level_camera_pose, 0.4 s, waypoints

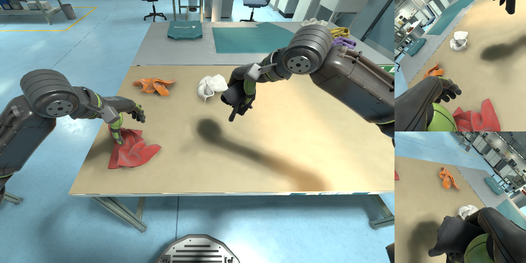R 125 324 401, -4 100 6, -51 -7 86, 24, tips 15 27 124, 21 66 125, 4 66 125, -13 67 121, -28 69 109. L -197 375 322, 0 100 -1, -41 -1 -91, 80, tips 15 1 124, 20 -94 125, 4 -94 125, -13 -95 122, -27 -95 107. Base. Head 0 50. Camera 1334, 0 77 64, 100 0 0
R531581350496600506449493586024t500500500i500500500m500500500r500500500l500500500 L451594331500600499459499409080t500500500i500500500m500500500r500500500l500500500 B500500500 E500500

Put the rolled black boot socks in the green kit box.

R531581350496600506450493586023t499501500r500499500 Lt500499500l500499500 B501482501
